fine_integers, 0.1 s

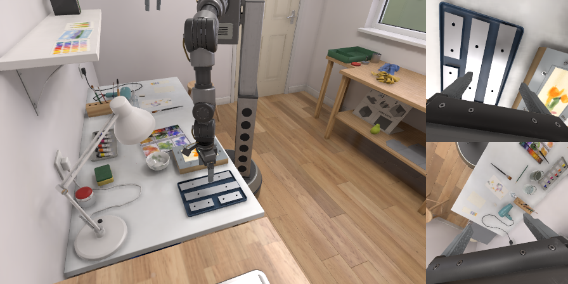R 450 -109 567, 15 6 -99, 24 97 10, 110. L 64 686 73, 0 0 -100, 45 -89 0, 102. Base. Camera -41 1458 769, 8 -81 -58, -100 -9 0
45042,-10861,56654,3722,29748,1199,11000,6364,68649,7259,30553,7263,1,10167,0,0,0

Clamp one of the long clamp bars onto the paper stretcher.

45078,-10846,56643,3724,29751,1196,11000,6402,68693,4050,30564,7253,9,6913,-1,1,1
